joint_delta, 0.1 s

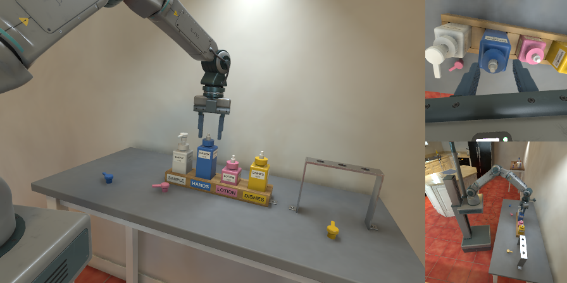R joints 12 46 -25 77 20 62 141, 601 -276 182, -1 0 -100, -1 -100 0, 50. Torso joints 569. Base. Camera -173 -339 367, 96 7 -26, 9 -99 8

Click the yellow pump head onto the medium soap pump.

R500471491472488555497500 B500500500
